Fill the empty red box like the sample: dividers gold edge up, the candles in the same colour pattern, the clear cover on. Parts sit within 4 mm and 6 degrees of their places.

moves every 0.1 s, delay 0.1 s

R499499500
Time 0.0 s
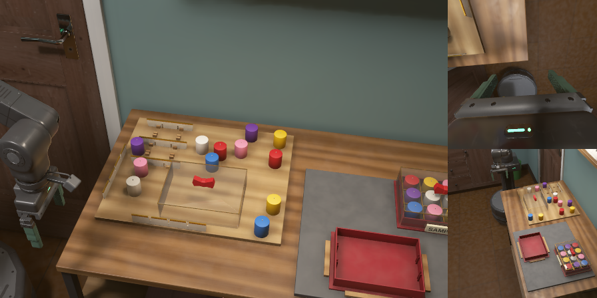C543 R404734441500600500482500402110e335625478

B500499501
B501495504
B503491509
B504486513
B505481517
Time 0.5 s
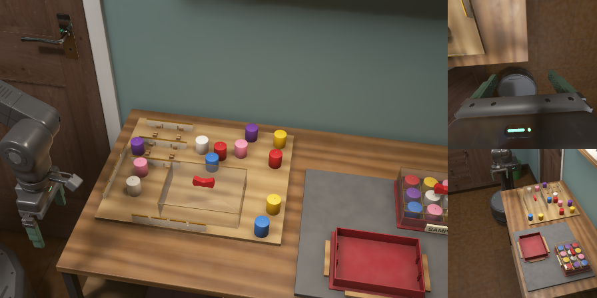C543 R405734440500600500484500401110e336625476

B507477521
B508473526
B509468530
B511464533
B512461536
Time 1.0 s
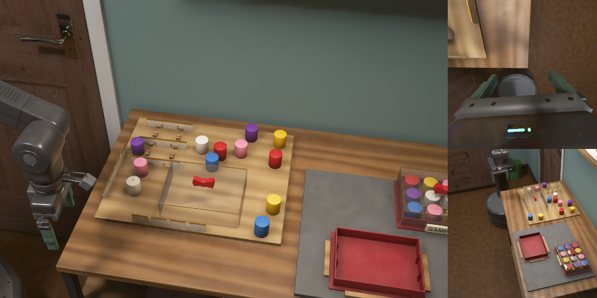C543 R414734438500600500496500400110e340625467

B513458540
B514454544
B516450547
B517447550
B518444553
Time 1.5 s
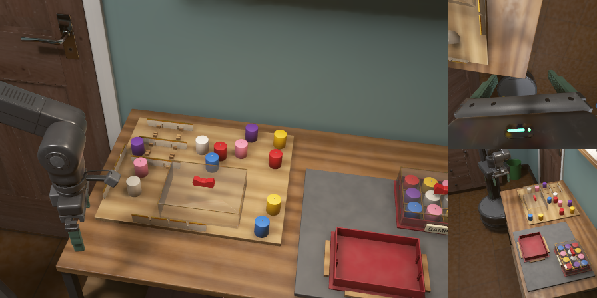C543 R427734438500600500514500401110e349625454

B519442555
B520439557
B520437559
B521436561
B522434562
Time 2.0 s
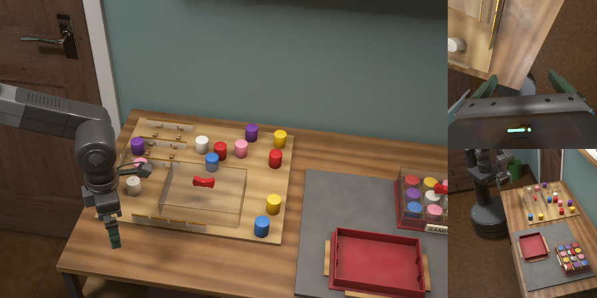C543 R443734441500600500536500407110e363625439

B522432564
B523432565
B523431566
R499500501 B523431566
B523430566
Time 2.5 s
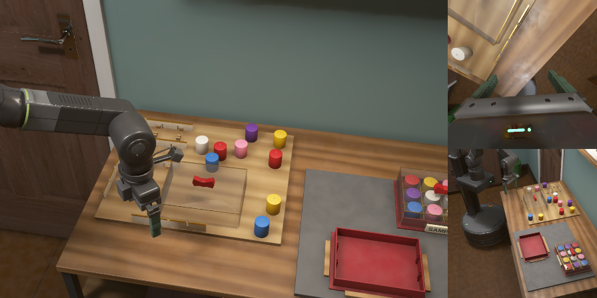C543 R460734449500600500558500419110e383625427

B523430565
B523431565
B523432565
B523433564
B522434562
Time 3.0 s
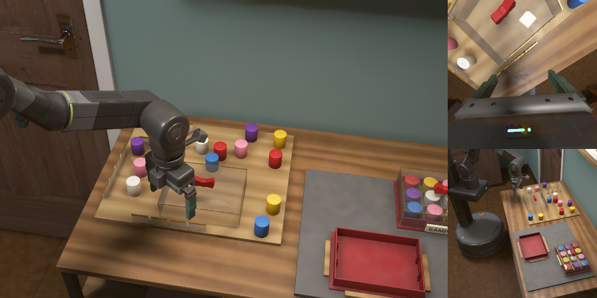C543 R473734459500600500575500434110e406625420

B521436561
B520438559
B519440557
B518442555
B518445552
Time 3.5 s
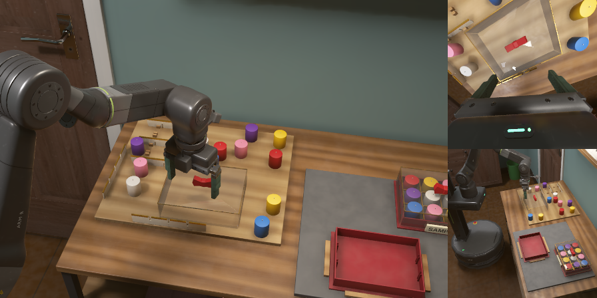C543 R483734472500600500588500453110e426625418

B517448549
B516451546
B514454543
B513458540
B511461536
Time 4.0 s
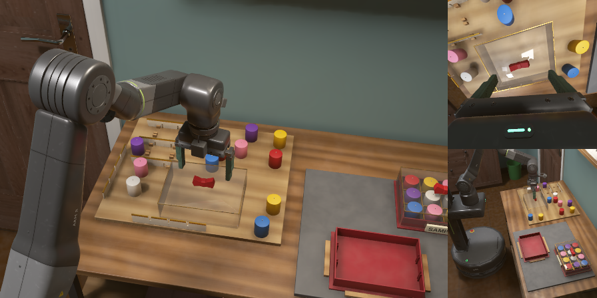C543 R489734483500600500595500469110e443625420

B510465533
B509469529
B508474525
B507478521
B505482516
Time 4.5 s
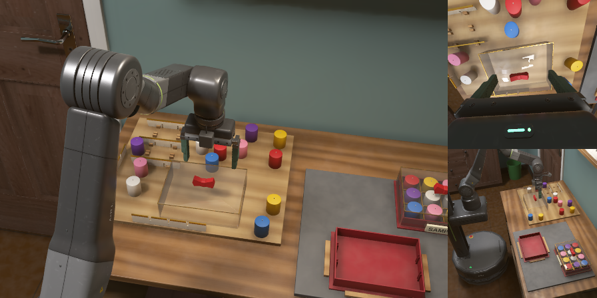C543 R492734490500600500598500479110e452625423

B503487512
B502492508
B501496504
hold
hold
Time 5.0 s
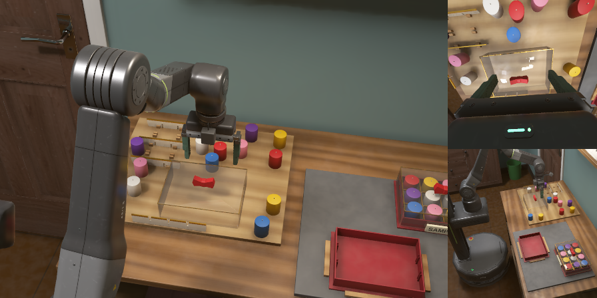C543 R492734492500600500598500482110e454625424

R498496498500501500500
R497493497500503500500
R492495494500509500500
R488499491500514500500
R485502489500517500500
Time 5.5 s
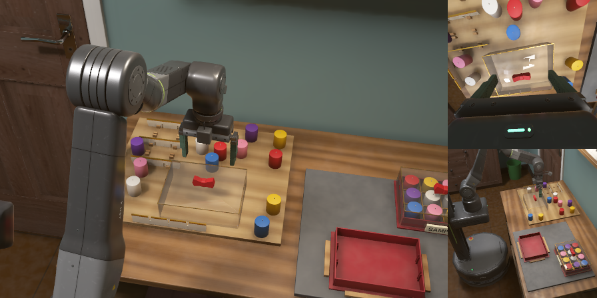C543 R489733490500600500595500469110e453623421

R484503488500519500500
R484502488500519500500
R483502488500518500500
R483502488500519500500
R484502488500519500460
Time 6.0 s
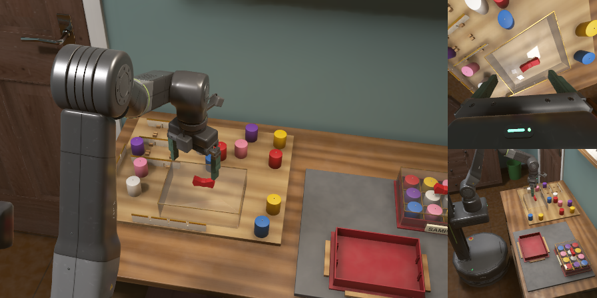C543 R479734483500600500575500434110e448620417

R484503487500519500460
R484503488500519500460
R484502488500518500500
R484502488500518500460
R484502487501519500460
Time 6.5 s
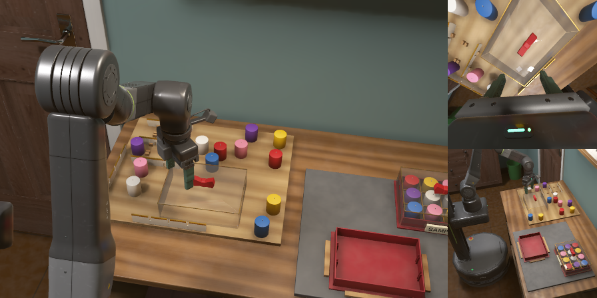C543 R470736477500600500547500412046e444617412

R484502487501519500460
R484502487500519500478
R484503488500519500500
R484504488500519500500
R484504488500518501500
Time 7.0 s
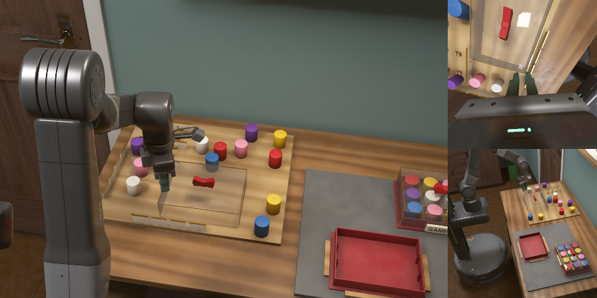C543 R462738470500600500512500401013e440615407

R484504488500518501500
R485505488500518500500
R487506490500516500500
R490506492500513500500
R493506494500508500500
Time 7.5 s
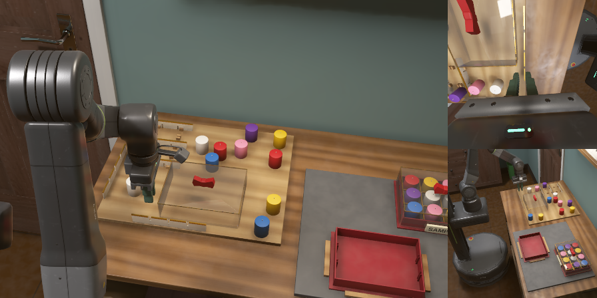C543 R455742465500600500483500401013e438614405

R496505496500504500500
R498503498500502500500
hold
hold
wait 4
R500506500
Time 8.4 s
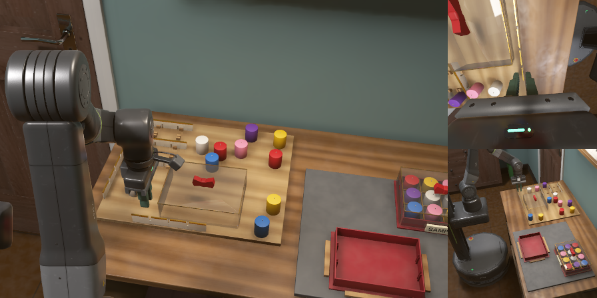C543 R454743464500600500480500402013e437614406

R499514500500499500500
R499523501500498500500
R499529500
R499529500
R499525500
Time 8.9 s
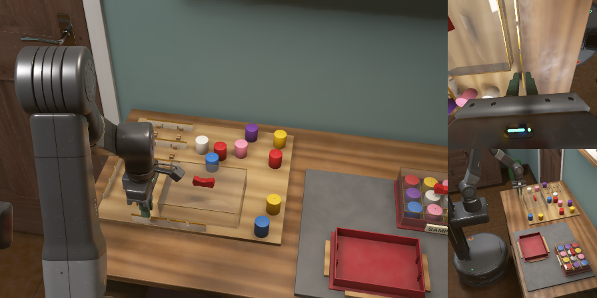C543 R453756465500600500482500402013e437620417

R500518499
R500511499
R500505499
R500501499
hold
